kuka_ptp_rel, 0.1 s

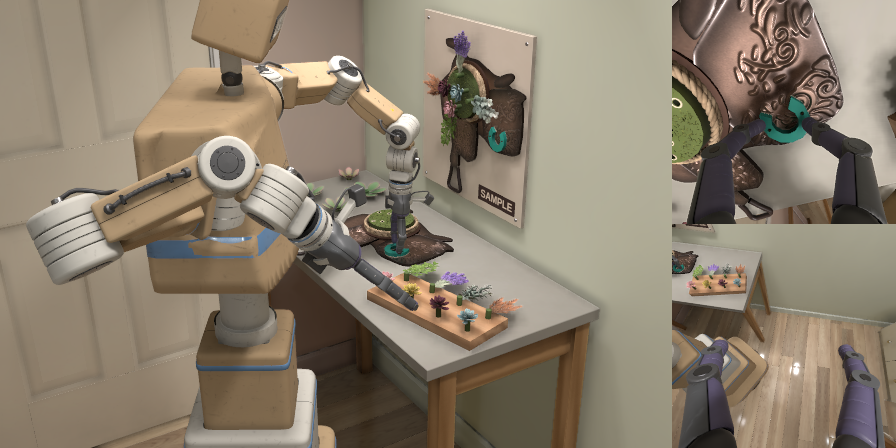R joints 77 121 -45 139 -57 36 -173, 262 -391 411, 53 42 -74, 61 -79 -1, 126, tips 0 -74 146, 0 74 147. L joints 81 60 -121 78 -53 4 -151, 325 506 32, -5 -1 -100, 16 -99 0, 42, tips 0 29 146, 0 -30 146. Torso joints 552. Base. Camera 256 -1435 983, -4 91 -42, 100 3 -3

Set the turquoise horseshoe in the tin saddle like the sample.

L: GRIP(27.4)
L: SET_thumb({thumb_x 0.0, thumb_y 12.0, thumb_z 2.0})
L: SET_index({index_x 0.0, index_y -14.0, index_z 4.0})
